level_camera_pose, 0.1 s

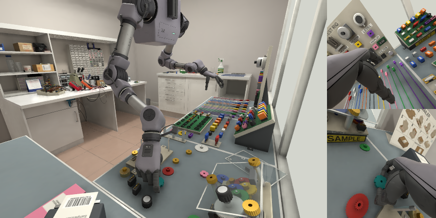R -26 385 383, 9 100 -1, -14 0 -99, 20, tips 15 22 108, 23 71 110, 5 44 65, -12 41 57, -27 39 53. L 382 201 1117, 20 97 -13, -81 24 53, 96, tips 15 12 123, 26 -105 124, 5 -106 125, -16 -106 122, -40 -102 103. Base. Camera 391, 0 31 95, 100 1 0
R494596346509600499486500401020t500500500i500500500m500500500r500500500l500500500 L595550529520597487419524553096t500500500i500500500m500500500r500500500l500500500 B500500500

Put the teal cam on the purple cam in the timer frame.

R493588346508600499486500401006t500505500i499495498m500500498r500501499
